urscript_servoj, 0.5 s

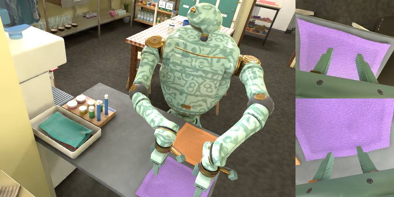R joints 77 1 -56 56 94 -124 10, 610 -39 68, -1 1 -100, 97 -23 -1, 50. L joints 103 11 -113 50 -101 86 -91, 653 135 69, 0 1 -100, 98 -21 0, 50. Torso joints 230. Base. Camera 1187 5 816, -79 -18 -58, -29 95 11
servoj([1.3454, 0.0188, -0.9806, 0.9842, 1.6327, -2.1641, 0.1769]) # right
rq_move(139) # right
servoj([1.7938, 0.1936, -1.9672, 0.8681, -1.7545, 1.5088, -1.5897]) # left
rq_move(138) # left
set_torso([0.230])
set_base([0.000, 0.000, 0.0000])

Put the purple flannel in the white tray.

servoj([1.2899, -0.0035, -0.9974, 0.9046, 1.5053, -2.0150, 0.0548]) # right
servoj([1.6996, 0.1453, -1.9676, 0.7517, -1.7509, 1.4587, -1.6242]) # left
set_base([0.000, 0.000, 0.0001])
